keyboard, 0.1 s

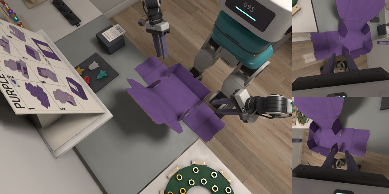R 79 863 625, 21 84 -50, -56 53 64, 40. L 316 860 343, -45 83 31, -52 -53 67, 38. Base. Camera 1767, 0 91 41, 100 0 0

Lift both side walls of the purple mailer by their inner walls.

R> a2 f7 w12 k5 l5 L> d11 f7 s4 i6 j4
